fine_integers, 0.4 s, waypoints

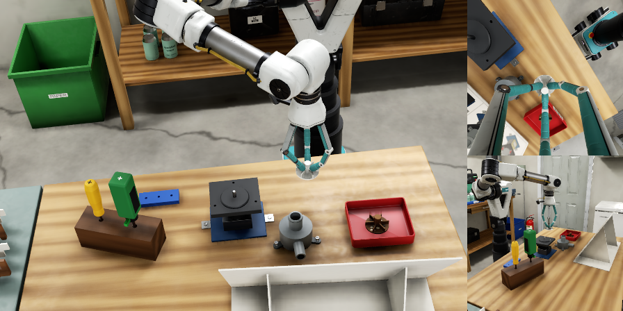R 536 -97 115, 0 0 -100, -41 91 0, 10, tips 0 -12 199, 9 6 200, -11 6 199. Camera 1637 -219 1198, -73 -3 -68, 4 100 -8
53648,-9657,11513,6528,-30722,-48,1018,0,-1168,19885,877,565,19959,-1072,614,19925

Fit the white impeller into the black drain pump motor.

57184,-19958,13872,5860,-30860,-3,0,0,-82,19501,-423,-536,19359,332,-231,19316
